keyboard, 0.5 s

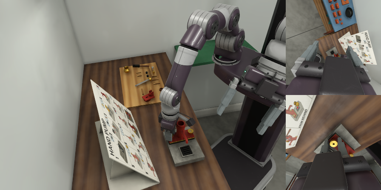R 57 749 588, 0 100 1, 40 0 92, 29. L 209 413 363, -43 86 -28, -86 -30 41, 94. Base. Camera 815, -5 66 75, 100 8 0

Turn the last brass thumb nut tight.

R> a8 r1 s1 q29
